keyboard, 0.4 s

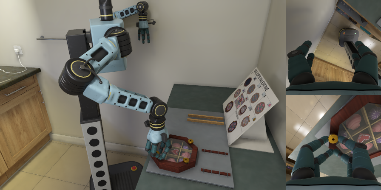R 42 598 643, 4 100 -7, 85 0 53, 20, tips 19 -18 131, 19 18 131, -19 6 127, -19 -6 127. L -6 286 1473, 0 100 0, 25 0 -97, 106, tips 19 61 131, 19 -61 131, -19 -61 131, -19 61 131. Base. Camera 662, -2 44 90, 100 4 0

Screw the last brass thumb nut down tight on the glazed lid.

R> d8 r1 w10 q45 z15 thumb 0 -12 1 index 0 12 1 middle 0 16 4 ring 0 -16 4
